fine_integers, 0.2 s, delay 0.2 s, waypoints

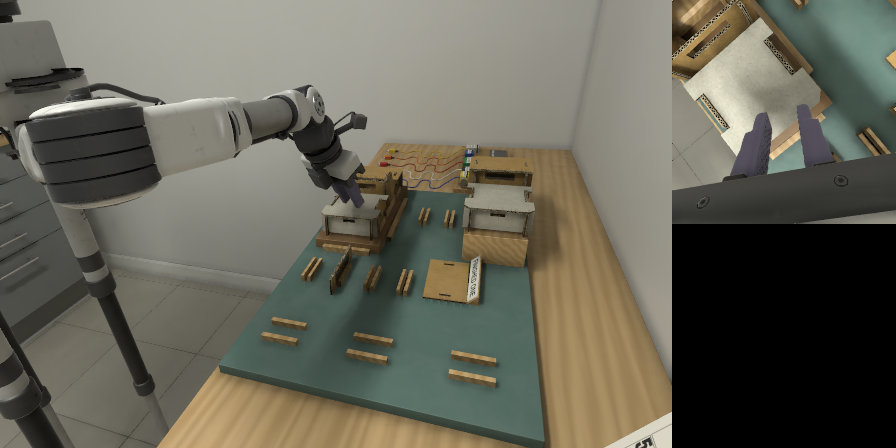R 700 91 131, 36 30 -88, 64 -77 0, 26. Base. Camera 642 -669 481, 3 88 -47, 100 -6 -7
69976,9146,13127,-27208,-9888,-6813,2582,0,0,0

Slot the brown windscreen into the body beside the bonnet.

67870,2982,11215,-25131,-13773,-5873,2581,-12,-53,0
